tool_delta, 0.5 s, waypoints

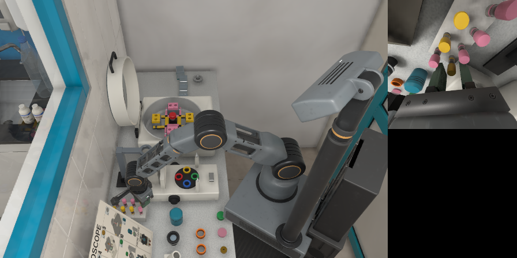R -210 1150 646, 1 100 0, -70 0 71, 30. Base. Camera 1228, 0 75 67, 100 0 0

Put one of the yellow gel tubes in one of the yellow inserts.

R500500502500500500496 B500500500
